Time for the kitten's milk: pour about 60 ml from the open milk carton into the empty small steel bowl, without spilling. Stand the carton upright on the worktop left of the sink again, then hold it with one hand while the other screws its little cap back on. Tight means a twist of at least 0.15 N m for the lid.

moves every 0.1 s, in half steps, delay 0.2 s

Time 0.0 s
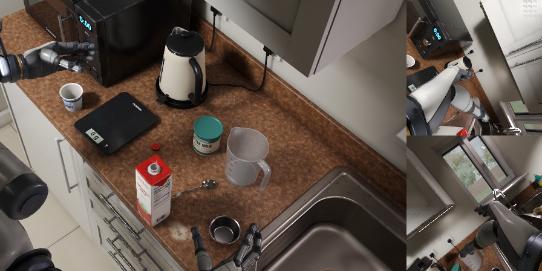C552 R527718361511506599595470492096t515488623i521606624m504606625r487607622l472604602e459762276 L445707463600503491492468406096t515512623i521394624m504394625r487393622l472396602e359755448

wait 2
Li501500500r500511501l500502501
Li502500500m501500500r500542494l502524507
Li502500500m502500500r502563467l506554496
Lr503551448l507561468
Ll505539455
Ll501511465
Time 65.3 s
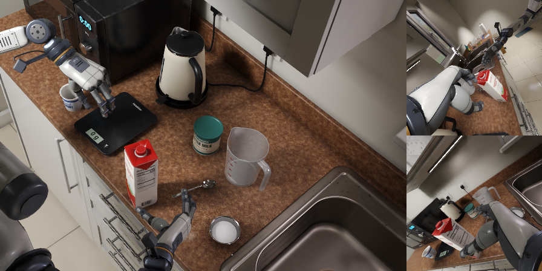C552 R495763402460527588591497542096t515487623i521606624m504606625r488607622l473602604e477762284 L451738452526595483419531550050t515486624i524420625m506421625r490460566l479461560e359717458

hold
hold
hold
hold
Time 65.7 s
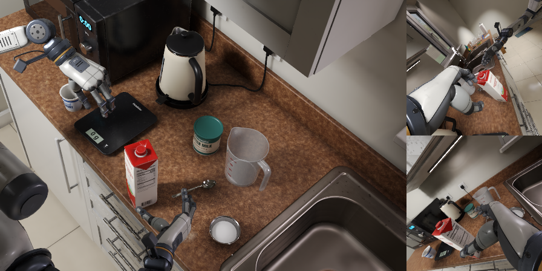C552 R496763402460527588591497542096t515487623i521606624m504606625r488607622l473602603e477762284 L451738452526595483419531550050t515486624i524420625m506421625r490460566l479461560e359717458

hold
hold
hold
hold
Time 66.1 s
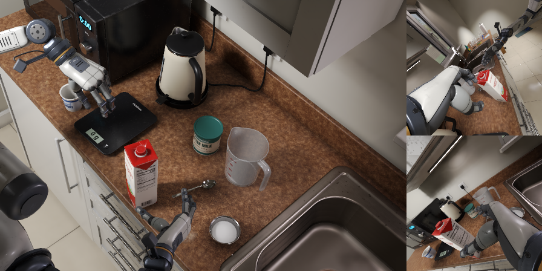C552 R496763402460527588591497542096t515487623i521606624m504606625r488607622l473602603e477762284 L451738452526595483419531550050t515486624i524420625m506421625r490460566l479461560e359717458

hold
hold
hold
hold
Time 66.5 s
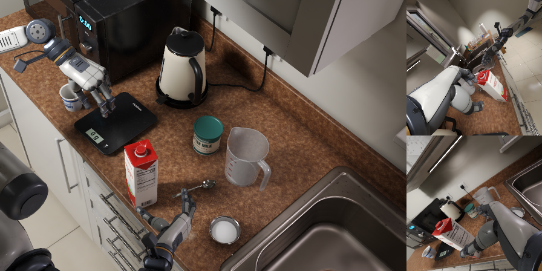C552 R496763402460527588591497542096t515487623i521606624m504606625r488607622l473603603e477762284 L451738452526595483419531550050t515486624i524420625m506421625r490460566l479461560e359717458

hold
hold
hold
hold
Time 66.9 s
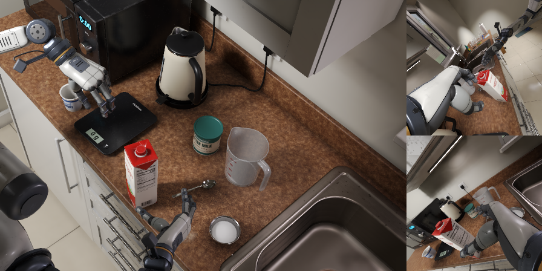C552 R496763402460527588591497542096t515487623i521606624m504606625r488607622l473603603e477762284 L451738452526595483419531550050t515486624i524420625m506421625r490460566l479461560e359717458

done
